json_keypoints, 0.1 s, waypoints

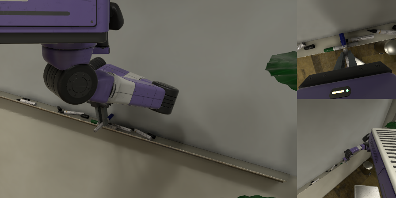R 471 470 898, 14 14 -98, 72 -69 0, 14. Camera 256 -986 1548, 26 90 -34, 96 -26 4
{"arm": {"points": [454.2, 453.3, 1015.3, 458.9, 482.4, 897.8, 483.7, 458.6, 897.9]}}

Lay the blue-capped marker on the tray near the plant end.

{"arm": {"points": [478.5, 411.5, 1014.0, 489.2, 434.1, 896.2, 505.9, 423.2, 897.3]}}
